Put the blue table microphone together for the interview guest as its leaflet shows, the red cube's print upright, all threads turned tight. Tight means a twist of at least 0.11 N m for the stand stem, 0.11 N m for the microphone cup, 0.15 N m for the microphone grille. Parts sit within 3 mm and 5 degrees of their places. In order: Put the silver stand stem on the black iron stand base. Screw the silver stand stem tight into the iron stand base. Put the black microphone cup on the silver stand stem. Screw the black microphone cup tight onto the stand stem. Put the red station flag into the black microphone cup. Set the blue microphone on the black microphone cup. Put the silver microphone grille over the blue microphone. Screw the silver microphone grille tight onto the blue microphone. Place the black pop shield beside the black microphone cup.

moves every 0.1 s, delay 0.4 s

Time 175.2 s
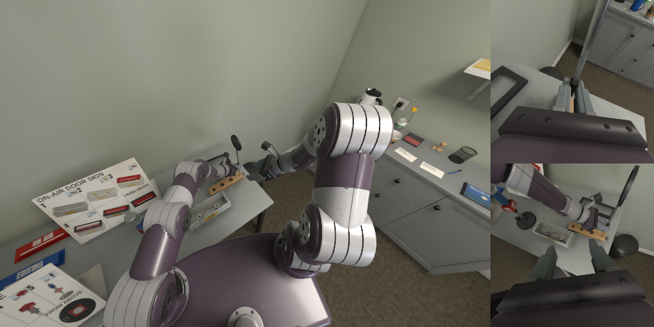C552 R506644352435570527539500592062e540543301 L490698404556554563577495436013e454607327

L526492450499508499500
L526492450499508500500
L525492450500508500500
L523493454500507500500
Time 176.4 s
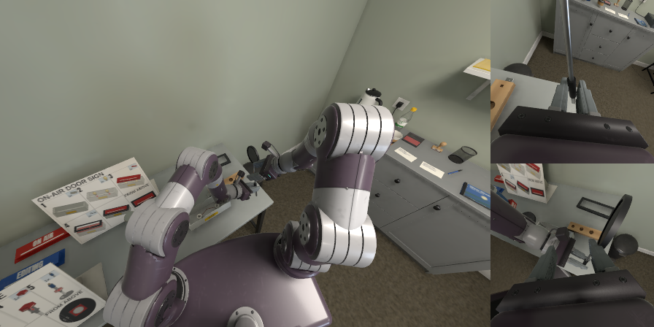C552 R507643352435570528540500592062e540543300 L515685357570554546560491420021e469585316

hold
hold
hold
B497505505
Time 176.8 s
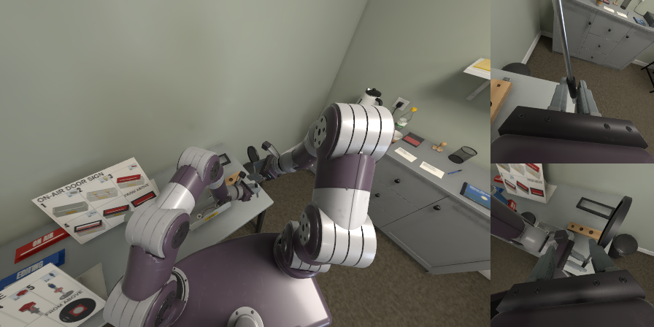C552 R507643352435570528540500592062e540543300 L515685356570555546559491420022e469585316

B492513514
B486524524
L497496496 B481533533
B476541542
B471547549
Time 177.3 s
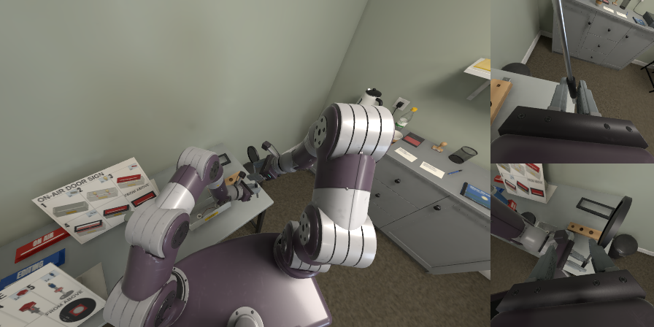C552 R506644352435570528540500592062e538543298 L514685355570555545559491420022e467585314

B467552555
B465556559
B464558561
R498501499 B463559561
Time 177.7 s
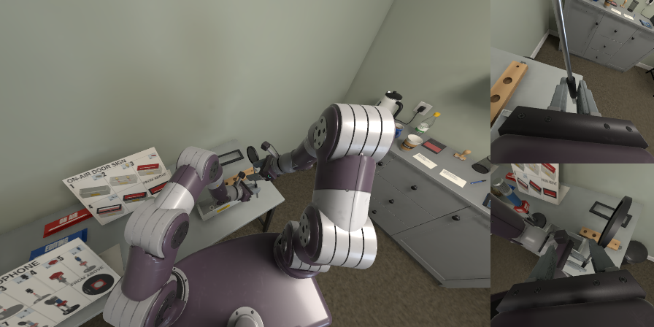C552 R506643352435570528540500592062e536543298 L514685355570555545559491420022e465585313

B463558560
B466555557
B469549552
B473543545
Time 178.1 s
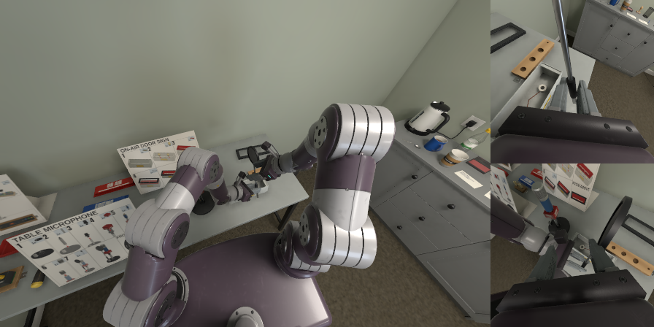C552 R507643352435570528540500592062e536543298 L515685356570555545559491420022e465585312

B478536537
B484528528
B490518519
B495508509
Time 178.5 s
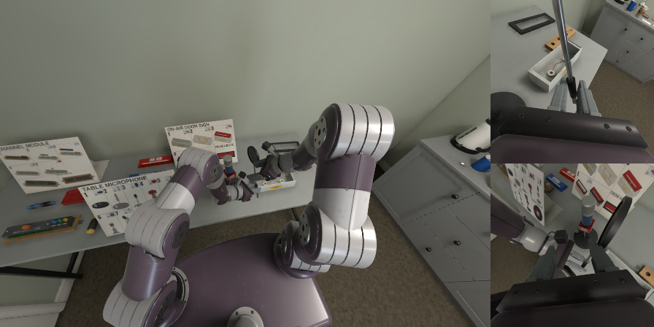C552 R507643352435570529540499592062e539543300 L516685356571554545559491420022e468585315

hold
hold
hold
hold
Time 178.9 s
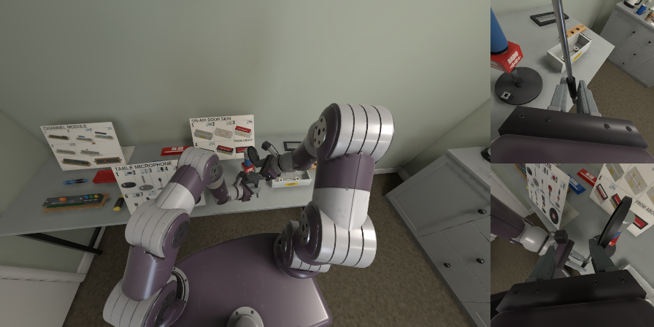C552 R507643353435570529540499592062e542543301 L516684357571554546559491420022e471585317

hold
hold
hold
hold
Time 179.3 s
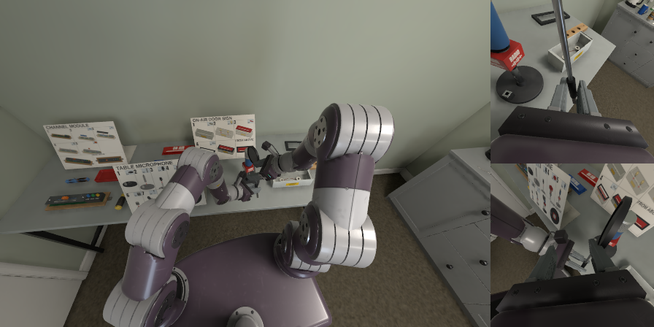C552 R506644352435570528540500592062e540543300 L515685356570555545559491420022e469585316

R502501495
R505501489
R507500486e504496499 Le502499498
R507500486e504496499
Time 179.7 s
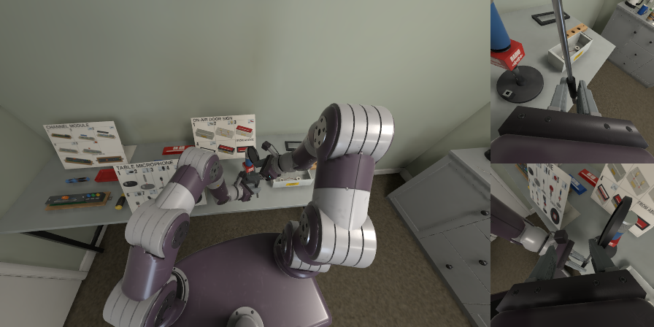C552 R507643352435570529540500592062e540543300 L515685356570555545559491420022e469585316

R507500487e504497498
R507501487
R507501487
R508500486
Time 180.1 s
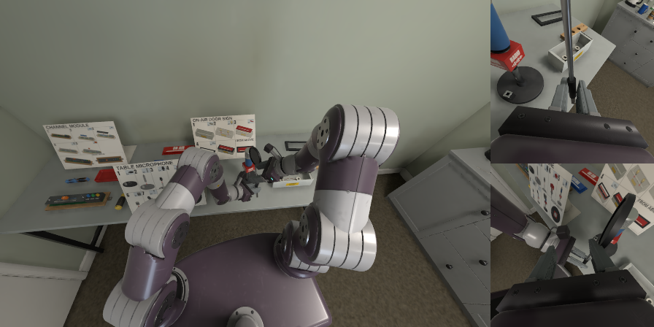C552 R509644348435570529540500592062e542543299 L515685356570555546559492419019e469585316

R508499487500500499500
R507499487
R508499486
R511496486
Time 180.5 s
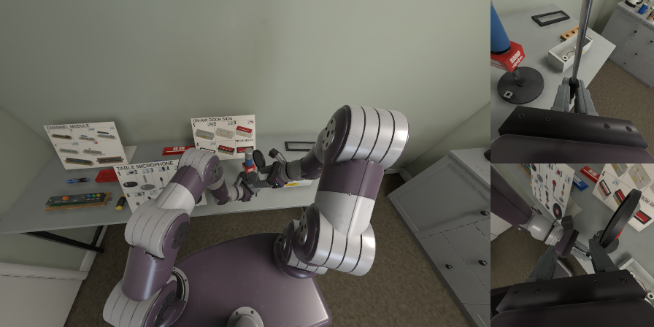C552 R513645343435570528540500592062e543542296 L515685356570555546559492419014e469586316

R517491486 L499499499
R524487488500502500500
R533490498500509500500
R539495511500515499500
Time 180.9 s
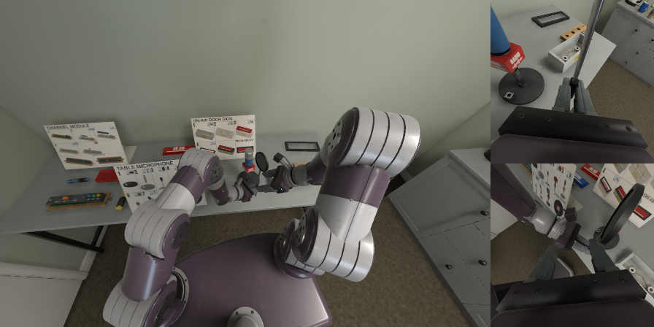C552 R517644338435570529540500592062e544541293 L515685356570555546558494419013e470586316

R539502522500518499500
R536506527500519499500
R535507528500520500500
R534507526500520500500
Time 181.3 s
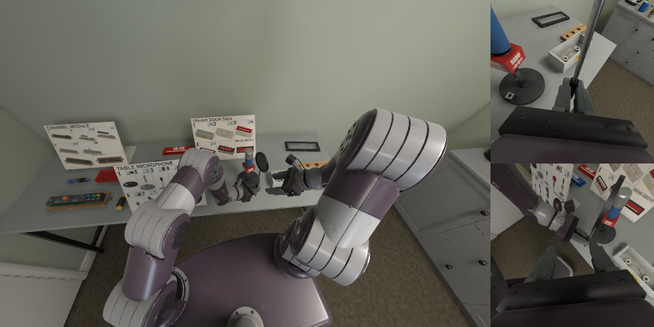C552 R529640337437570534548499588062e547539289 L515685356570554546558495419013e470586316

R532507523500519499500
R529506520500517499500
R522504514500513499500
R515503509500509499500
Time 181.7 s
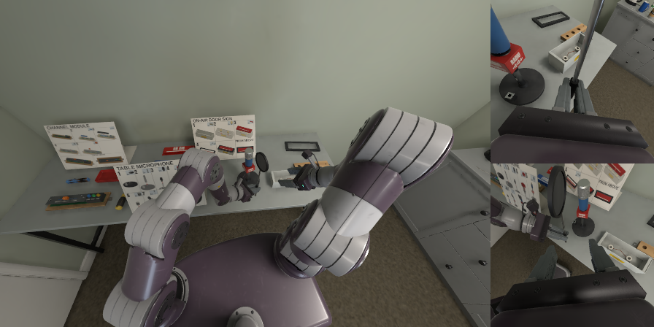C552 R544643347448570549569500572062e553542293 L515685356570555546558495419013e470586316

R508501504500505500500
hold
hold
R499499499
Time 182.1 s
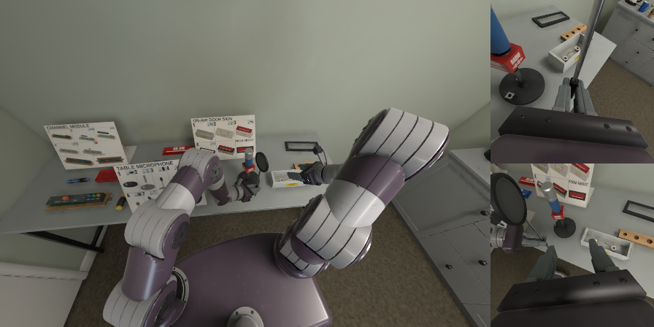C552 R554646355460571558583500556062e556544296 L515685356570554546558495419013e469586316

hold
hold
hold
L494502505501500499500
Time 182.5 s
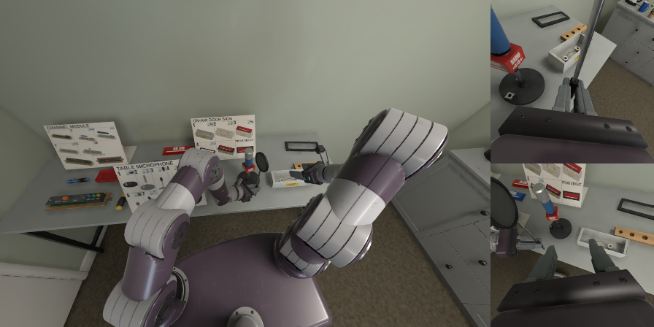C552 R556646356462571559584500554062e556545296 L515685356570554546558495419013e469586316

Re500500501 L487506512503500497500e486514505
L479510519504501496500
L473513522505501496500
L468515524505501497500
L466516523505501497500
L468515520504501498500
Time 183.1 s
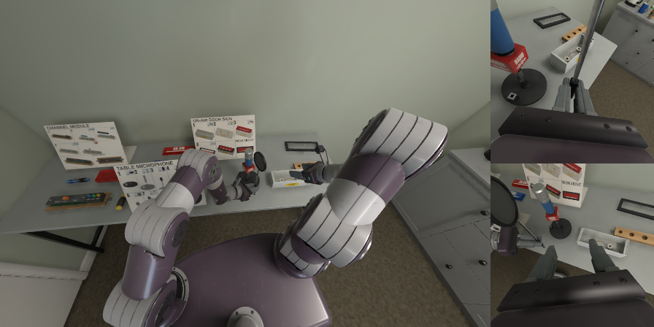C552 R556646356462571559584500554062e556544296 L512687360571552548558495419013e464590318

L472513516504500499500
L478510511503500500500
Re500500501 L484506507502500500500e489520484
Re500500502 Le494513486
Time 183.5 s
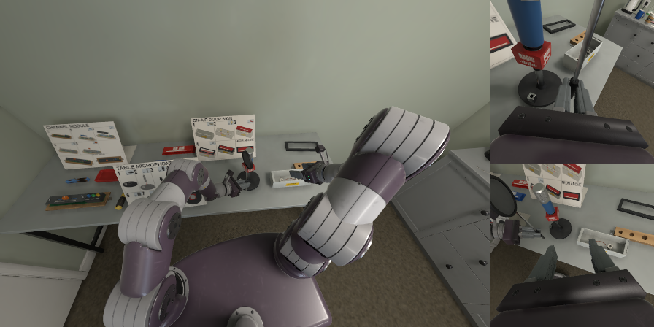C552 R556646356462571559584500554062e556544296 L499694370575544549555498417013e452604318

L497499499
L499499499
hold
hold
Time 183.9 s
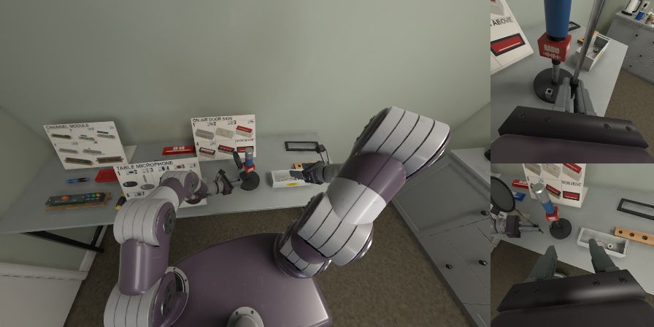C552 R556645356462571559584500554062e557544296 L491697374576542550555500416013e447611313

hold
hold
L501499508
L502500518
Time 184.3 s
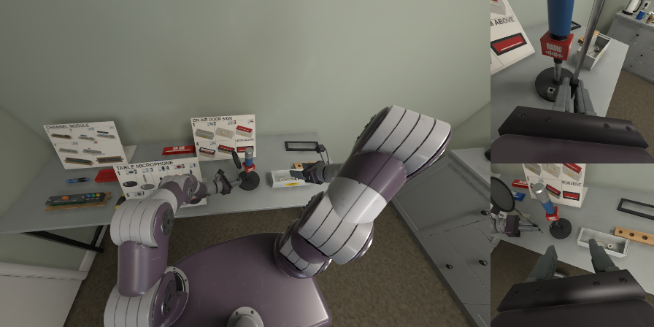C552 R556645356462571559584500554062e557544296 L491697374576542550555500417013e446611313

L503502526
L502503530500500501500
L502503527
L501503520
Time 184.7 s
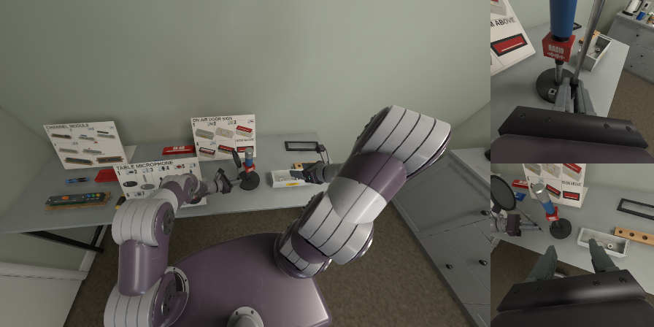C552 R556645356462571559584500554062e557544297 L492698378576542550555500416013e447613315

L500506510501500500500
L499508503
L499506499
hold
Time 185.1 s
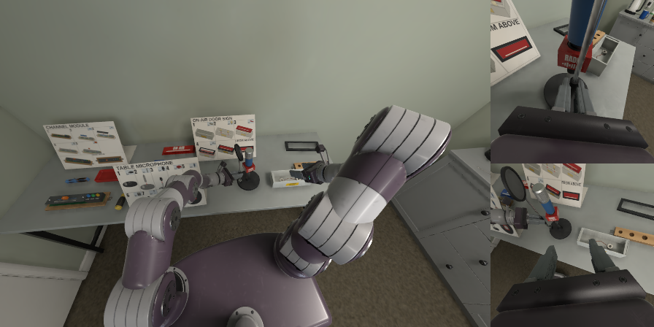C552 R556645356462571559584500554062e557544296 L493700389576543549554500416013e448619318

hold
hold
hold
hold
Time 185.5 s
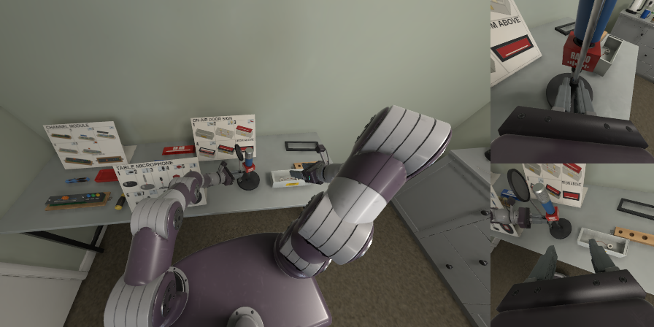C552 R556645356462571559584500554062e557544296 L493702390576543549554500416013e448623319

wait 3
L499499499
L499500499
L499501499
L499502499
L499502499
L499502499
L499503499
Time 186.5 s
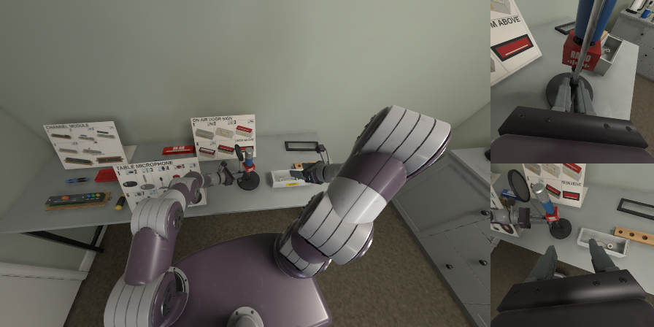C552 R556645356462571559584500554062e557544296 L493703390576543549554500416013e448623319

L499503499
hold
hold
hold
